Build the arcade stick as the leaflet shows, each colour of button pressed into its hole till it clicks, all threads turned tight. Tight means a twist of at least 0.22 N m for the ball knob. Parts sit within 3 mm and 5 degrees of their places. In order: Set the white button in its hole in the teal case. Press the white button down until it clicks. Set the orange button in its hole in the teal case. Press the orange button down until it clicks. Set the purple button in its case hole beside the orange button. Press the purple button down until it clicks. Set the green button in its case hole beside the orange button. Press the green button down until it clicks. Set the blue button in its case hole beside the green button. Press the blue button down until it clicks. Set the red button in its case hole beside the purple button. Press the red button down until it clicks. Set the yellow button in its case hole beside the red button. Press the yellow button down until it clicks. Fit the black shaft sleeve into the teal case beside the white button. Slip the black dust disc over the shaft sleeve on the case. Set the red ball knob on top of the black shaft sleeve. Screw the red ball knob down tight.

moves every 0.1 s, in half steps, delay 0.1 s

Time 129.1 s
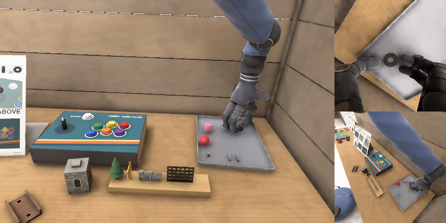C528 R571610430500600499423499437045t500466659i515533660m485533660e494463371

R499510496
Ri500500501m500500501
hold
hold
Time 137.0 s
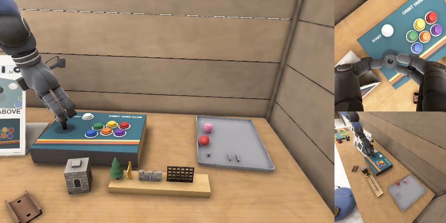C528 R422586400519596522576500434030t500472658i515524660m485524660e319445349

R499504496507500494500
R499506496506500492500
R497510497507500494500e481520483
R499514496507500494500e486522487
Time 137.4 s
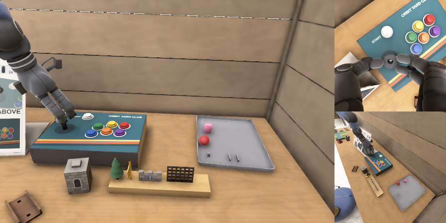C528 R421587400523594526576500435030t500472658i515524660m485524660e314449345

R501516496505502496500
R501514498
R500506500
R502502499
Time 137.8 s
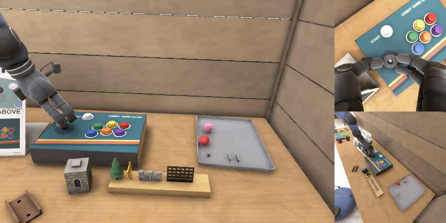C528 R422590400525593528575500434030t500472658i515524660m485524660e313452344

R502500499
R502500499498500501500
R502500501491500507500
R502500501483500515500
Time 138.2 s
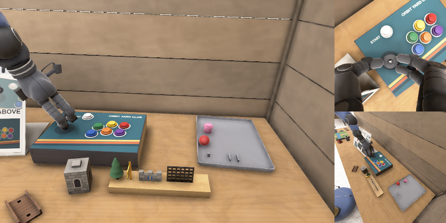C528 R422590400523594526575500434030t500472658i515524660m485524660e315451346

R502502501479500521500
R502502499477500521500
R502500499482498518500
R501500498489498512500
